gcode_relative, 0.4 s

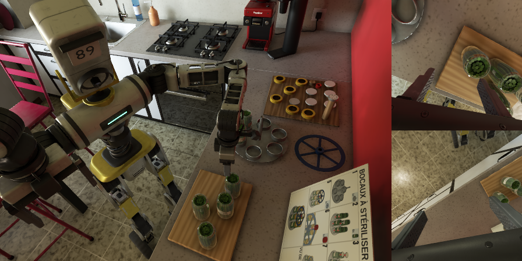R 330 -240 1298, 0 0 -100, 0 100 0, 110. L 417 193 1039, 0 0 -100, 55 -83 -1, 76. Base. Camera 717 -187 1725, -53 44 -73, 72 69 -10

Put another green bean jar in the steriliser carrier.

T2 G91 G1 X8.1 Y-94.9 Z3.0 A-0.2 B0.1 C-5.1 S75.9
